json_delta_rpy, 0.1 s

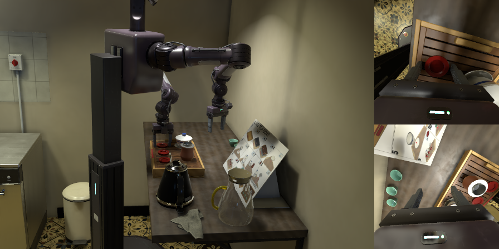R 396 -226 1052, 0 0 -100, -100 2 0, 74. L 239 25 910, 0 0 -100, 93 -36 0, 74. Base. Camera -846 -1487 1640, 61 73 -31, 78 -62 6

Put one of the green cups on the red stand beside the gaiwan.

{}
